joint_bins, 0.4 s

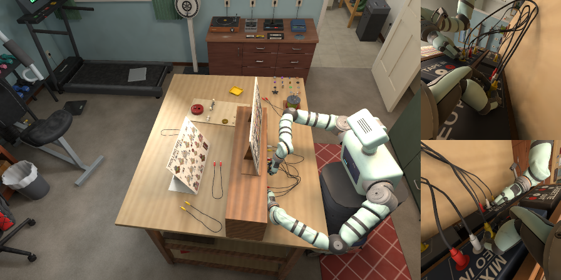R joints 101 46 -69 99 105 -97 11, 577 -66 164, 38 -50 -78, 17 87 -47, 1, tips 17 29 90, 16 48 92, 6 38 53. L joints 62 44 -46 80 137 -55 -77, 605 50 45, 32 -51 -80, 21 86 -47, 1, tips 18 -30 90, 16 -49 92, 5 -38 53. Torso joints 172. Base. Camera 892 751 1413, 1 -65 -76, -100 6 -6

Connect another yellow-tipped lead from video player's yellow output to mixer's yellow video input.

128 128 128 127 128 128 127 0 128 128 128 128 128 127 128 128 128 129 127 128 126 129 127 128 0 129 128 127 128 128 128 128 128 128 128 128 128 128
